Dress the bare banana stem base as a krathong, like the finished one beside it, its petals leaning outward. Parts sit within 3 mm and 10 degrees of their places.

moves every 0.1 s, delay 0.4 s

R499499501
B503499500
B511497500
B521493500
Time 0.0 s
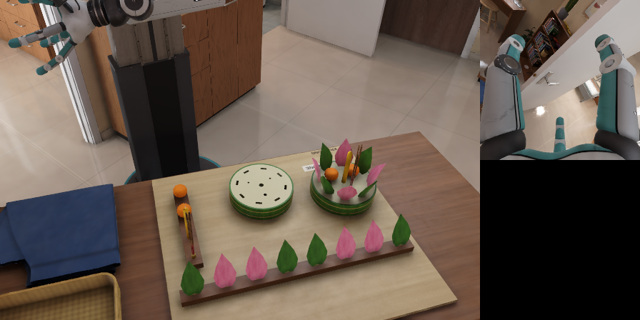C542 R380596468403516481483514598158t500410647i585472647m553573647r447573647l415472647e433501536

B530490500
B538487500
B543486500
B545485500
B544486500
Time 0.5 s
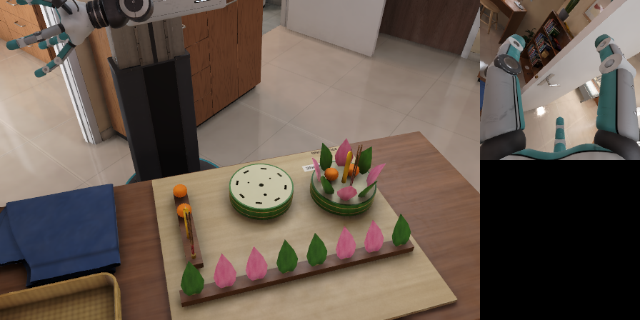C542 R381596458403516481483514597158t500410647i585472647m553573647r447573647l415472647e434501527

B541487500
B536489500
B528491500
B519494500
B509497500
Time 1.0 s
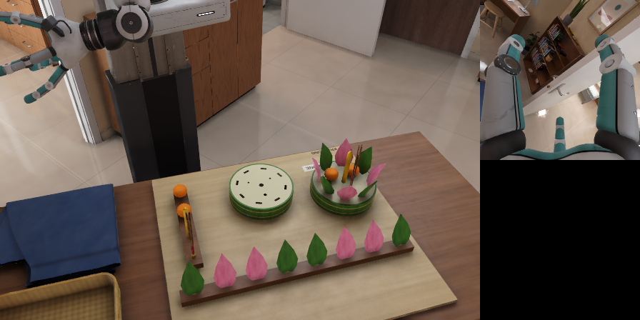C542 R385597434403516481483514598158t500410647i585472647m553573647r447573647l415472647e438501502

hold
hold
hold
hold
hold
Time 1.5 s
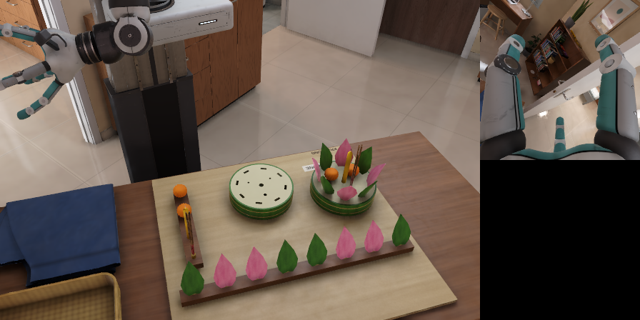C542 R386596425403516481483514598158t500410647i585472647m553573647r447573647l415472647e440501494

hold
hold
hold
R510505502499498496500t500503500i497501500m498498500r502498500l503501500
R522511502499496492500t500506500i494502500m496495500r504495500l506502500
